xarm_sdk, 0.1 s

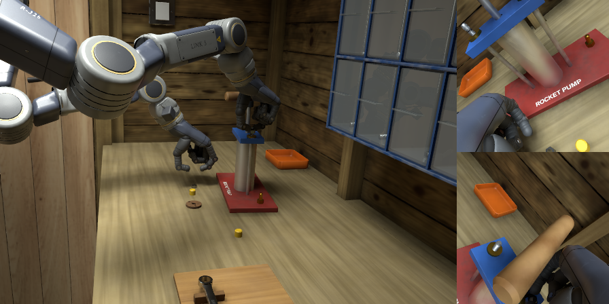R 642 74 166, -4 2 -100, 89 46 -3, 3, tips 17 33 107, 19 57 108, 6 45 63, -10 42 56, -22 42 51. L 520 162 40, 0 0 -100, -99 -17 0, 13, tips 17 -27 106, 18 -66 108, 6 -43 74, -10 -40 66, -21 -39 60. Base. Camera 429 -817 377, 17 95 -27, 99 -16 5
right.set_servo_cartesian([641.7, 73.8, 165.9, -178.5, -1.9, 117.1])
right.set_gripper_position(24)
right.move_thumb(17.5, 33.3, 106.9)
right.move_index(18.8, 56.8, 108.0)
right.move_middle(6.4, 45.3, 62.5)
right.move_ring(-10.1, 42.2, 56.0)
right.move_little(-22.0, 41.7, 50.7)
left.set_servo_cartesian([519.7, 161.8, 39.9, 179.8, 0.3, -80.4])
left.set_gripper_position(114)
left.move_thumb(17.1, -26.9, 106.0)
left.move_index(17.5, -66.5, 108.0)
left.move_middle(5.9, -43.2, 74.3)
left.move_ring(-9.7, -40.3, 66.5)
left.move_little(-21.5, -39.3, 60.0)
base.move(0.0, 0.0, 0.0)

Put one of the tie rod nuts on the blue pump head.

right.set_servo_cartesian([641.0, 73.1, 165.1, -178.5, -1.9, 117.1])
right.set_gripper_position(0)
right.move_thumb(17.8, 38.3, 104.4)
right.move_index(19.5, 52.0, 105.7)
right.move_middle(6.4, 44.6, 63.0)
right.move_ring(-10.6, 41.7, 56.6)
right.move_little(-21.3, 40.9, 51.3)
left.set_servo_cartesian([519.9, 162.1, 39.8, 179.8, 0.3, -80.4])
left.set_gripper_position(115)
left.move_index(16.7, -66.9, 107.3)
left.move_middle(5.9, -43.2, 74.5)
left.move_ring(-9.8, -40.2, 65.7)
left.move_little(-20.4, -39.3, 59.3)
